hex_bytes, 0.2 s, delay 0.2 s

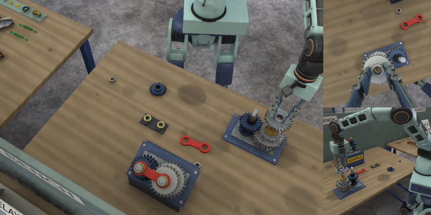R 390 912 534, -9 99 -14, -83 1 56, 34. Base. Camera 1131, 0 85 52, 100 0 0

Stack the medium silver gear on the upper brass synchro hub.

7DC8058A3800800800D5F800800800
